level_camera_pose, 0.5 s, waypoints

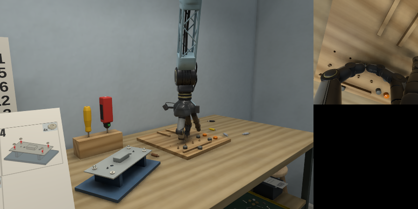R 120 322 980, 0 100 0, 43 0 90, 1, tips 0 -14 159, 30 125 157, 0 11 161, -30 124 157. Camera 349, 0 17 99, 100 2 0
R530580495500600500543500590001t500500500i500500500m500500500r500500500

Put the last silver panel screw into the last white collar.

R530578495500600500543500590000t500501498i500489509m500496497r500493506
